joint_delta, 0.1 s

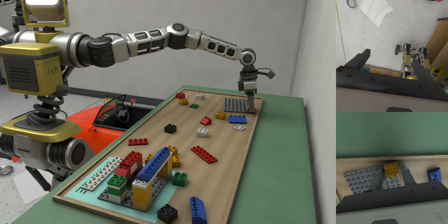R joints 103 40 113 50 62 64 -3, 313 -738 854, 3 -17 -99, -99 -15 0, 44. L joints 14 113 12 118 123 -101 31, 288 364 1074, 0 0 -100, 0 -100 0, 110. Torso joints 337. Base. Camera -844 -800 1272, 87 32 -37, 35 -94 0

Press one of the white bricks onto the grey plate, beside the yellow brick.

R516492489515498503493500 L501499499500499500500500 B500500500
